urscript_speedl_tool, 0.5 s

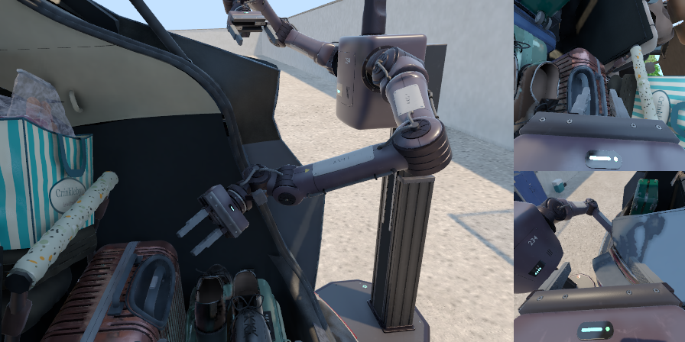R 2 3 1137, 37 58 -73, -89 -1 -46, 110. L -149 379 611, -67 32 -67, -53 -84 13, 37. Camera 1375, -1 35 93, 100 3 0

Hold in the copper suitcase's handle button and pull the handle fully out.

speedl(in_tool([0.000, 0.000, 0.000, 0.00, 0.00, 0.00]), a=5) # right
rq_move(0) # right
speedl(in_tool([-0.018, -0.040, 0.051, 0.11, 0.13, -0.31]), a=5) # left
rq_move(170) # left
